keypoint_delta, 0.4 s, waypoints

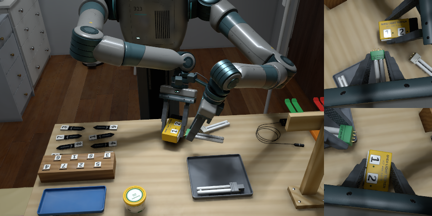R 17 787 898, -17 86 -48, -95 -1 31, 60. L 81 732 828, -35 93 10, 28 0 96, 36. Camera 837, -2 60 80, 100 3 0

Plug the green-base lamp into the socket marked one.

R497531497489498502509499496 L500500500499500493503500508
